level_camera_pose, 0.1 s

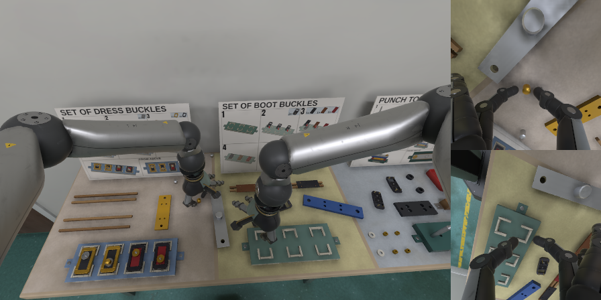R 100 635 244, -1 100 1, -50 -1 86, 24, tips 0 -22 145, 23 102 129, 0 20 146, -23 98 133. L -95 695 376, 0 100 1, -65 0 -76, 24, tips 0 22 145, 23 -101 131, 0 -20 147, -23 -100 131. Base. Head -3 49. Camera 716, 0 75 66, 100 0 0
R525659311499600501450499586024t500500500i500500500m500500500r500500500 L476674344500600501435500424024t500500500i500500500m500500500r500500500 B500500500 E500500

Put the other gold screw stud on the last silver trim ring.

Rt500499500r500504496 L476674344500600501435500424014t500495500i500498498m500504500r500497497
